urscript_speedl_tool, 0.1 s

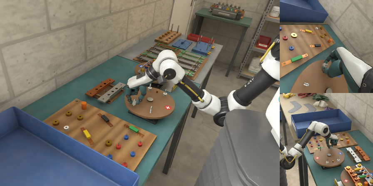R 40 525 706, 0 100 0, -100 0 5, 5, tips 15 33 124, 16 60 125, 6 45 63, -10 43 56, -22 42 51. Base. Camera 598, 7 56 82, 99 -12 0

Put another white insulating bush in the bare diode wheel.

speedl(in_tool([-0.001, 0.002, 0.023, 0.00, 0.00, 0.00]), a=5)
rq_move(255)
set_thumb([0.000, 0.000, 0.000])
set_index([0.000, 0.000, 0.000])
set_middle([0.000, 0.000, 0.000])
set_ring([0.000, 0.000, 0.000])
set_little([0.000, 0.000, 0.000])
set_base([0.000, 0.000, 0.00])
